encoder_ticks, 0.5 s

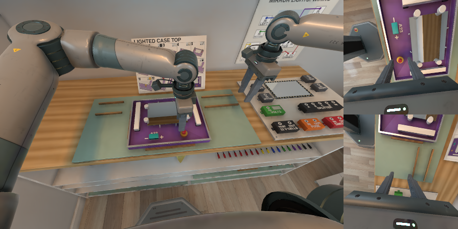R joints 117 65 -115 115 -80 86 -40, 518 -396 172, 0 0 -100, 100 -5 0, 50. L joints 98 3 -98 108 95 -80 10, 456 -103 111, 0 0 -100, 100 -5 0, 50. Torso joints 655. Base. Camera 131 -15 575, 63 -10 -77, -15 -99 0
3384,2791,741,3354,1139,3021,1588,50,3160,2087,934,3274,3127,1135,2166,50,655,0,0,2048

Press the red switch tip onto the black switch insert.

3383,2792,740,3353,1138,3020,1586,50,3238,2218,986,3308,3221,1075,2070,50,655,0,0,2048
